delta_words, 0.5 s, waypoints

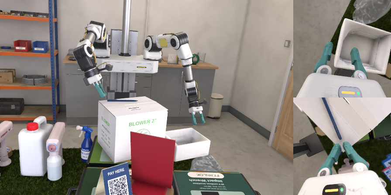R -172 323 1047, 46 88 -6, 1 -7 -100, 5. L 352 546 1353, 25 81 -53, -90 0 -43, 46. Camera 705, 2 30 96, 100 -8 0

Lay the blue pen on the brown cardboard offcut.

R right 39 down 20 away 4 ccw 6 tipleft 1 open 15 L right 1 down 1
